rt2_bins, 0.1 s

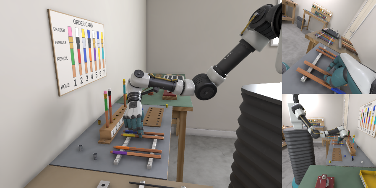R 477 -245 906, -12 27 -96, 37 90 21, 5, tips 15 32 124, 16 61 125, 6 43 74, -10 41 66, -21 39 60. Base. Camera 612 414 1254, -20 -95 -26, -98 21 -1

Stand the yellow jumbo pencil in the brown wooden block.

0 128 128 128 128 128 128 253 128 132 128 128 125 128 128 128 128 128 128 128 128 128 128 128 128 128
